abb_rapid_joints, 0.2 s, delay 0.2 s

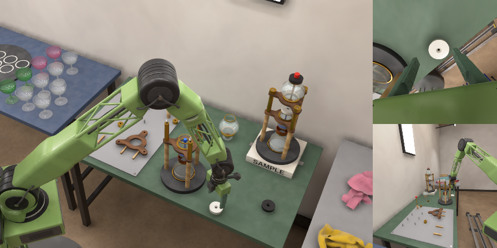R joints 11 45 110 2 25 -24, 806 -147 60, 1 1 -100, 19 -98 -1, 79. Torso joints 571. Base. Camera 278 -1131 1556, 26 67 -69, 95 -32 4
MoveAbsJ [11.4,45.0,109.8,1.9,24.8,-24.3], vmax, fine, tool0;
g_MoveTo 79.5;
Set_torso [571.2];
Set_base [0.0,0.0,0.0];

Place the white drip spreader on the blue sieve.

MoveAbsJ [12.1,47.1,109.6,-0.1,23.3,-20.1], vmax, fine, tool0;
